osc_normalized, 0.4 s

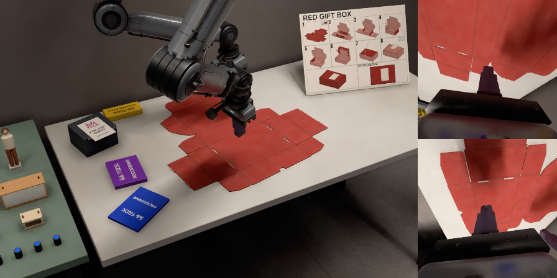R 129 -110 129, 21 15 -97, -9 99 13, 0. L 289 92 129, 21 -12 -97, -3 99 -13, 0. Base. Camera -718 -1100 1045, 48 65 -59, 80 -60 -1

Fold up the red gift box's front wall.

[0.000, 0.000, 0.000, 0.000, 0.000, 0.000, 0.89, 0.000, 0.000, 0.000, 0.000, 0.000, 0.000, 1.00, -0.056, -0.289, 0.342]
